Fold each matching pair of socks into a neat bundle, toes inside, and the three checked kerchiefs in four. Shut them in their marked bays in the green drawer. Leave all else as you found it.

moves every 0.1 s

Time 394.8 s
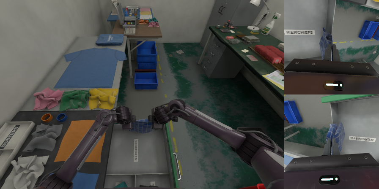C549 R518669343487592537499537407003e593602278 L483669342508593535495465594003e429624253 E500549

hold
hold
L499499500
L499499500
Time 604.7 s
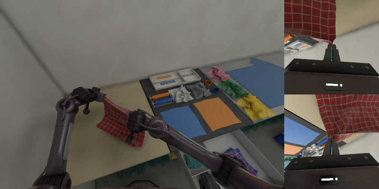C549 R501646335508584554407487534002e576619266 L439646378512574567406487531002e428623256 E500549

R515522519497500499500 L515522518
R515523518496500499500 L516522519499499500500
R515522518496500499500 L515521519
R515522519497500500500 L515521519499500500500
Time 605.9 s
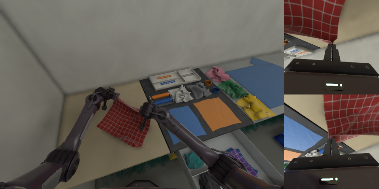C549 R514667353511589544407494536002e573619266 L452667396512576564405489530002e432617272 E500549

hold
R499500500 L500499500
R499499500
hold
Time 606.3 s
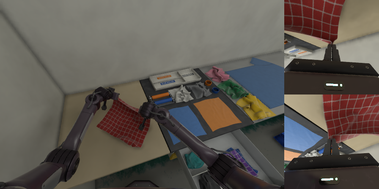C549 R514667353511589544407494536002e572619266 L452667396512576564405489530002e432617272 E500549

L500499498
hold
hold
R493484496505500501500 L492483496502500500500
R486467492510500503500 L485467492504501500500
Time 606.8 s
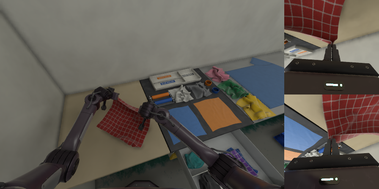C549 R512665352510588546407492536002e573619266 L451665396511576565405489530002e431617271 E500549

R483460490512500504500 L482461489504501500500
R483461489512500503500 L482461490504501499500
R483462491513501503500 L482461492505501499500
R484463491512501504500 L482463491505501500500
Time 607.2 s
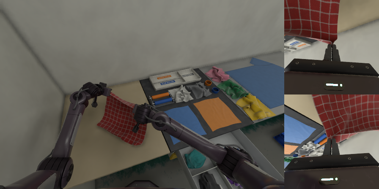C549 R505648349506578562408481534002e581613273 L443648392513571569406487531002e428619266 E500549

R485467485509500504500 L483467486505500501500
R484471478506500504500 L485470479505500501500
R484472474506500504500 L485471475505500501500
R484471475506500505500e497492511 L484471475505500502500
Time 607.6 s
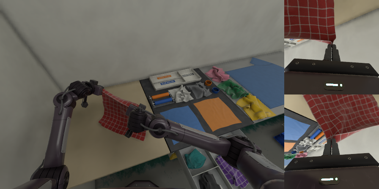C549 R498634341502571571409471531002e584607280 L435634384512565575406484530002e426622259 E500549

R485472476505500505500e494494510 L485472476506501502500
R485473477505500504500e492493512 L485472477506501502500
R484473476505500504500 L485472477505500502500e503504490
R484473476505500505500 L485473476505500501500
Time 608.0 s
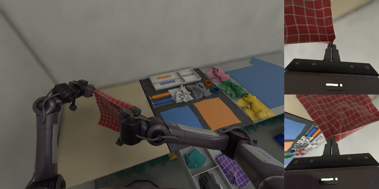C549 R491622331497564576412463528002e581603285 L428622374510559580407478528002e426623252 E500549

R484476473504501507500 L484476474506500500500
R483478472503501508500 L483478472506500499500
R481479471502501509500 L482479471506500499500
R481480471502501509500 L482479472507500499500
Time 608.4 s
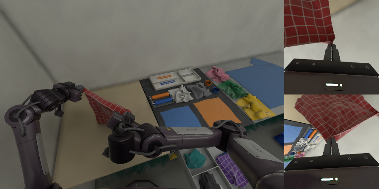C549 R482612319491560580417451527002e574601291 L420612362510552585406476526002e426625245 E500549

R482480471502500509500 L482480472507500498500
R485482475502500508500 L483481473506500498500
R492490485 L491488483504500499500
R498496494 L498495495
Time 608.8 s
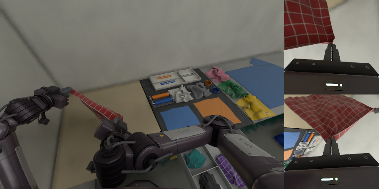C549 R476605310485556581423442526002e566599295 L413605352511544589406476524002e425625239 E500549

hold
R502500500500500501500
hold
hold
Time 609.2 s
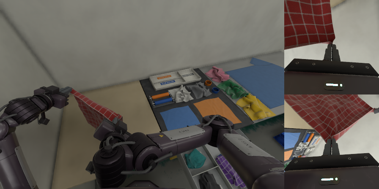C549 R476605309485557581423442526002e566598294 L413605353511544589406476524002e424625239 E500549

R500499498
L501499498
hold
hold
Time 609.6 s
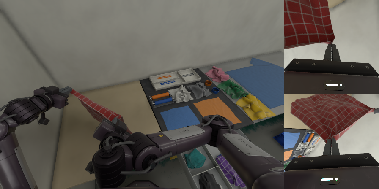C549 R476605309485557581423442526002e566598294 L413605353511544589406476524002e425625239 E500549

hold
hold
R502499498 L501498498
R502499497
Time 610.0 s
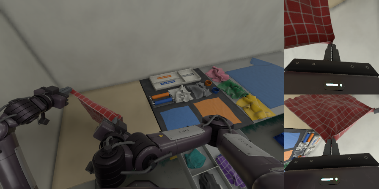C549 R476605309485557581423442526002e566599294 L413605352511544589406476524002e425625239 E500549

hold
hold
hold
hold
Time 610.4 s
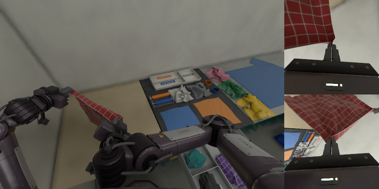C549 R476605309485557581423442526002e566598294 L413605352511544589406476524002e424625239 E500549

hold
hold
R507510507495499496500 L507509507495500501500e486495503
R513520516491497491500 L514519516491501501500e478492511
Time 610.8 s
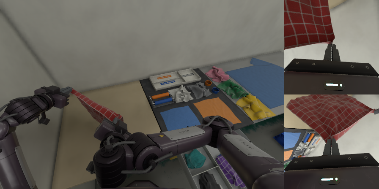C549 R477607310486559579421445527002e567601293 L414607354511547588406477525002e422624240 E500549

R516521521491496487500 L516520520491500500500
R517516521494496486500 L516516520492499499500
R516513520495496486500 L516513520493499499500
R516513519495496486500 L515513519494499499500
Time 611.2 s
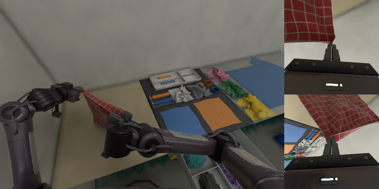C549 R483615320494570571410465527002e570609283 L420615363511557581406481527002e419622247 E500549

R516517519496498488500 L516516519494500499500
R517520521496501492500 L517519521494500499500
R518521522496503493500 L517520522494500499500
R517522522496502494500 L517521522495501499500
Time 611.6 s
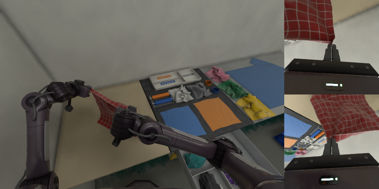C549 R490623329505575566406481530002e571612279 L427623373512565575405485528002e420621256 E500549

R515521520496501496500 L516521519496500499500
R514521517496500498500 L514520517496499500500
R514520516497499499500 L513520516496499500500
R514521516496499500500 L514520516496500500500
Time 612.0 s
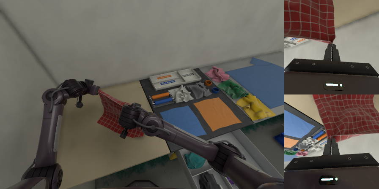C549 R496633338509579561406487531002e573614275 L433633381512570570405488529002e421619261 E500549

R514521517496500500500 L514520516496500500500
R513521517496500499500 L514520517496499500500
R513521517496499499500 L513520517496499500500
R513521516496499499500 L513520516497499501500
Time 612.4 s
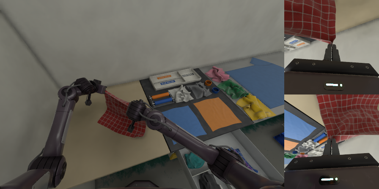C549 R502643346509583555405490531002e573617270 L439643389512574566405490529002e423617268 E500549

R514521516496500500500 L513521516
R514522517496500500500 L514522517500500500500
R514523517496500501500 L514522517
R514523518497500501500 L514522517501500500500
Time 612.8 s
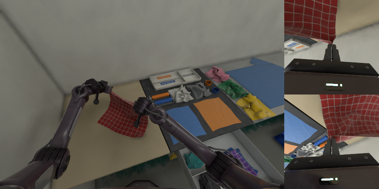C549 R508653354509586550405492531002e570619268 L445653397511576564405490529002e425614274 E500549

R514523518497500501500 L514522518
R514523518496500500500 L514522518501500500500
R514523517496500500500 L514522517
R513520516497500501500 L513520515501500500500
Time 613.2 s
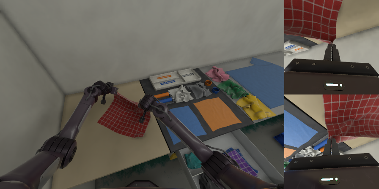C549 R513664362508589544405493532002e567619268 L450664406512575565405490529002e430610282 E500549

R509512509 L508511509
L503503501501500500500
hold
R500498498 L500498497
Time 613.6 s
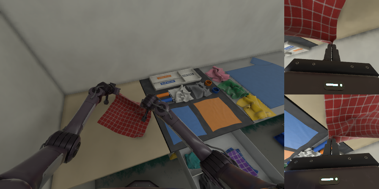C549 R515667365507590544405492532002e566619268 L452667408512574566405490528002e432608284 E500549

hold
hold
R500499501 L501500500
R500499501
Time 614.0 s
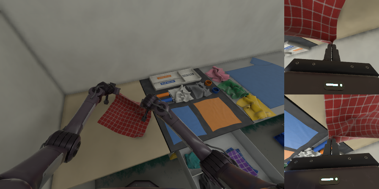C549 R515667365508590543405493532002e566619269 L452667409512574566405490528002e432608285 E500549

hold
hold
hold
hold
R495489492501500499500 L495485492501501500500
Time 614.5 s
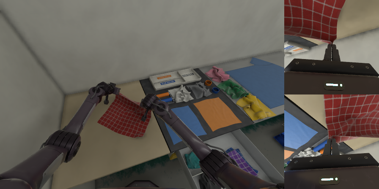C549 R515667365508590544405493532002e566619269 L452666408512574566405490529002e432608285 E500549

R489478485503500499500 L490471485
R487473482504500499500 L486465481501501500500
R487473482503500499500 L486465481502501500500
R488474484503500499500 L487466483
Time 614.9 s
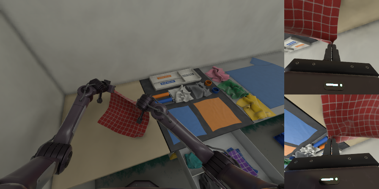C549 R509655358509587548405492531002e568619269 L447652401513573568405489529002e426613277 E500549

R488474484504500499500 L488467484501501501500
R488474484504500499500 L488467484501502501500
R487475483503500499500 L487466483502501500500
R485477479504500499500 L485468479503500500500
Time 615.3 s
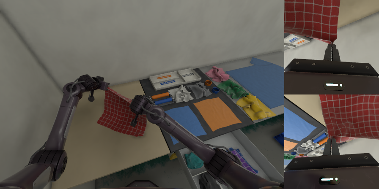C549 R503644351510584553405492531002e570618270 L441638394513571569406488530002e422615271 E500549

R483478475505500500500 L484470475504500500500
R483479473505500500500 L483471473505500500500
R483479474504500501500 L483472473506500500500
R483479474504500501500 L483472473505500500500
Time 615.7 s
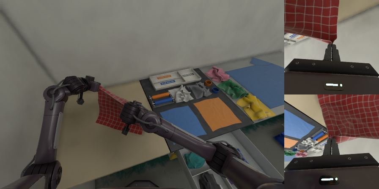C549 R495635340510580559405489530002e572615275 L433626383513565575406485529002e420618263 E500549

R483479474505500500500e493494510 L483472473505500499500
R483479474505500500500 L483472473505500499500
R483480474504500502500 L483472473506500500500
R481483471504501507500 L481476471506500501500
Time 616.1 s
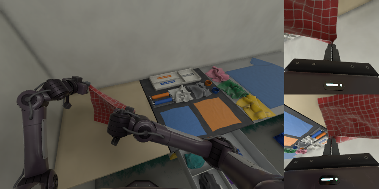C549 R487627329508576565406485529002e569612280 L425615371513559580405483528002e419620256 E500549

R480485468504501511500 L480480468507500501500
R479486467503501513500 L479482466508500501500
R479486467503501514500 L479482466508501501500
R479486467503501514500 L479483467508501502500
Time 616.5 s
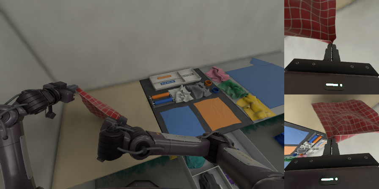C549 R477621315494572569411465530002e566610284 L415607358513549586406479526002e417622244 E500549

R480487470503500513500 L480484470508500502500
R488492482501500508500 L489490481e497500481
R497497494500500503500 L498496493
hold
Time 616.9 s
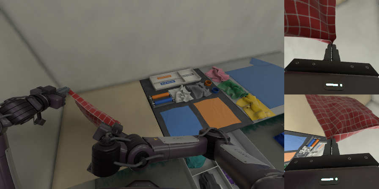C549 R473618309488570570415456529002e564608287 L411604351512545589406476525002e416622236 E500549

hold
L501499499
hold
hold
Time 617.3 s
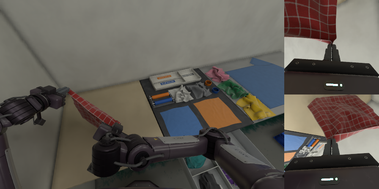C549 R473618309487570570415456529002e564607286 L411604351512545589406476525002e416622235 E500549

R501499498
hold
hold
hold
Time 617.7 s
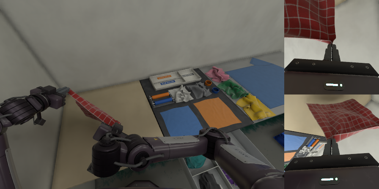C549 R473618309487570570415456529002e564607286 L411604351512545589406476525002e416622235 E500549

hold
R501499498
R501499497 L501498498
hold
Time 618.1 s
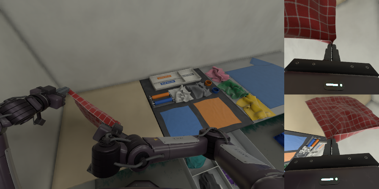C549 R473618308487570570415456529002e564607286 L411604351512545589406476525002e416622235 E500549

L501499498
hold
hold
hold
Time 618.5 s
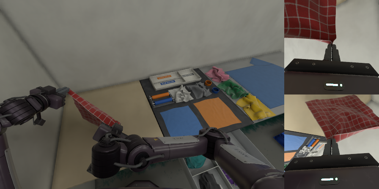C549 R473618308487570570415456529002e564607286 L411604351512545589406476525002e416622235 E500549

R507504507499500496500 L507504507498500499500
R513509516498499492500 L513508516495500498500
R516511520497499490500 L515510520493499497500
R516511520497499490500 L516511520493499497500
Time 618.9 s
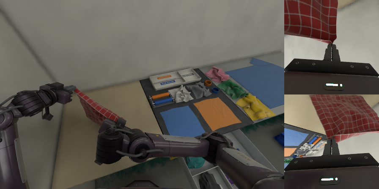C549 R478622315495574567410467529002e566610283 L416608358513551585405482526002e414621241 E500549

R516511520498500490500 L516510520494500498500
R517510521498500490500 L516509520495500499500
R517510521497500490500 L517510521495500499500
R517511522497500491500 L517510521495500499500
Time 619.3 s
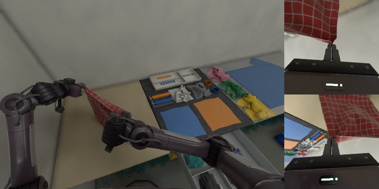C549 R485627325507576564406483530002e567612281 L423613368514558580405486527002e414619251 E500549

R517512522498500494500 L517511522496500500500
R517513522497500497500 L518513522497500501500
R518513522497500499500 L518513521498500502500
R517513521497500499500 L517513520498500502500
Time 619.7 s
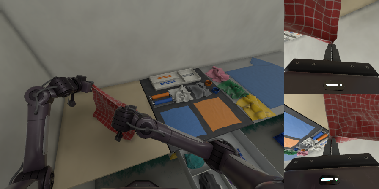C549 R492633335510579560406489531002e569614277 L430619378513562577405486528002e416618258 E500549

R515514519497500499500 L515514518497500501500
R513516516497500500500 L513516517496499500500
R513517515497499500500 L512518516496499499500
R514518516497499500500 L513517515497500499500
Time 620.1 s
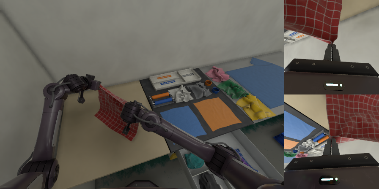C549 R497640343510582556405491531002e571616273 L436627386513567573405488528002e418617264 E500549

R514517516497500500500 L513517515497500500500
R512516514497500500500 L512516514496499500500
R507509508 L507509508
R503503502499500500500
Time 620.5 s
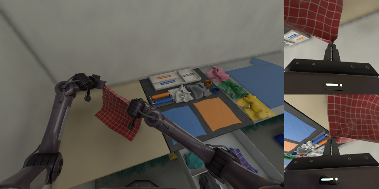C549 R501646348510584553405492531002e570617271 L439633391512570570404489528002e420615269 E500549

R501499498
hold
hold
hold
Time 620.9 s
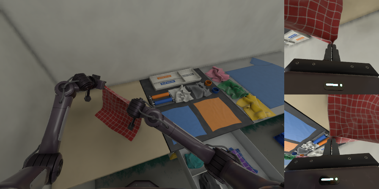C549 R501646348510584553405492531002e570617271 L439633391513570571404489528002e420615269 E500549

R501499500 L502500500
R501499500
hold
R501499499 L501498499
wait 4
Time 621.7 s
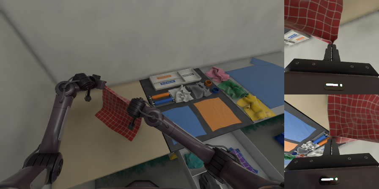C549 R501646349510584553405492531002e570617271 L439633391513570570404489528002e420615269 E500549

hold
R506508506499500500500 L506508506499500500500
R511516513498500501500 L511517513498501500500
R514520517498500501500 L513521516497501500500
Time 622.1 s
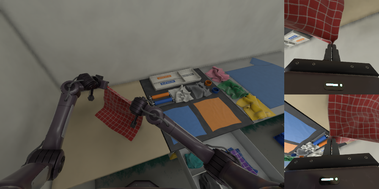C549 R504651353510586551405492531002e570618270 L442638396513571569405490529002e421614272 E500549

R514519517498500501500 L513520516497500500500
R513519515 L512520516497500500500
R513519515498500501500 L512520515
R514519516498500500500 L513520515500500501500
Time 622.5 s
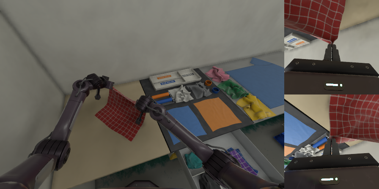C549 R510660360509587548405492532002e569618269 L447648403514574566405491529002e424611279 E500549

R513520516498500500500 L513521516502500502500
R513520517498499501500 L513522517503500502500
R514520517497499501500 L513523517504500502500
R515520517497500501500 L514522517504501502500
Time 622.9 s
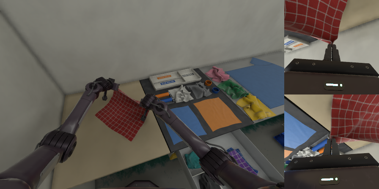C549 R515669368508589544405493531002e566618271 L453658411512572569405487529002e429607284 E500549

R513519516498500501500 L513520516503500502500
R508511509 L508511509502500501500
hold
R501498498 L500498497
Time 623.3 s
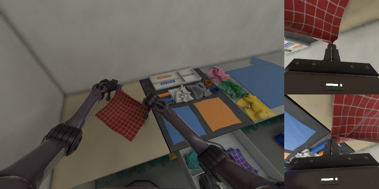C549 R518674372507590543405492531002e564617272 L456663415511570570405486529002e434604288 E500549

hold
hold
hold
hold
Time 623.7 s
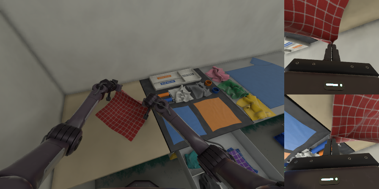C549 R518674372507590543405492531002e565617273 L456663415511570570405486529002e434604289 E500549

hold
hold
R488499490499501500500 L487502490497500500500
R476500482498501500500 L475505483493500500500
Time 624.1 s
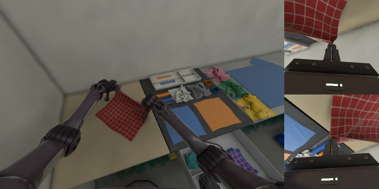C549 R514674369507590542406492532002e563617272 L451664413511573568405486529002e432605288 E500549

R470500479498501500500 L470507479491500500500
R471500479498501500500 L471507479491500501500
R478501479498501500500 L478506480493501501500
R485501479498500501500 L484506479495501501500
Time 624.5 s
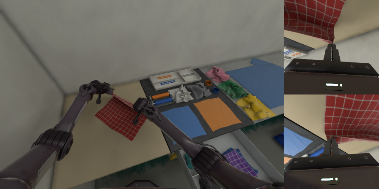C549 R503674361508592540406493534002e560618271 L441667404511580559406489532002e427606285 E500549

R488501479498500501500 L487506478495500501500
R487500478 L488505479495500501500
R487500478498500500500 L486505479496500501500
R487501479 L486507479496500500500
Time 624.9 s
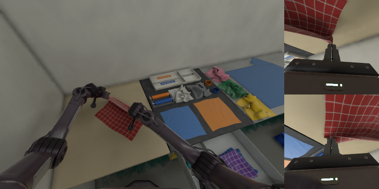C549 R497675352507593537406494534002e558620268 L435670396509584554406490532002e422609280 E500549

R488506481498500500500 L487511481495500501500
R489511482497500501500 L489515482495500501500
R490514483497500501500 L490517482496500501500
R490514483497500500500e494500499 L490517482496500501500
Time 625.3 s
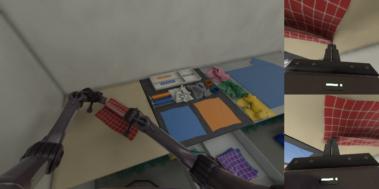C549 R492680344506594533406494534002e557621266 L429677388508587548406491533002e419610276 E500549

R489513482497500500500e494500499 L489516482495500501500
R490511483497500501500e493501497 L490516483495500501500
R494507489 L494509489
hold
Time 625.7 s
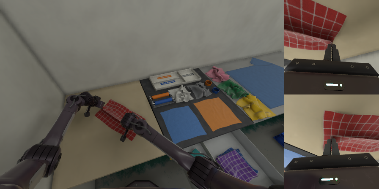C549 R488684339506595530406495534002e555621265 L426683383508590543406492533002e418611274 E500549

hold
hold
hold
hold
hold
